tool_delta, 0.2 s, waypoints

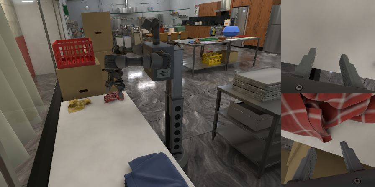R -405 738 1828, -34 93 16, -43 0 -90, 47. L -217 652 1464, 0 100 0, -34 0 94, 46. Base. Camera 1604, -2 40 92, 100 5 0

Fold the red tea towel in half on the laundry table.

R503498520 L500500500 B500500500
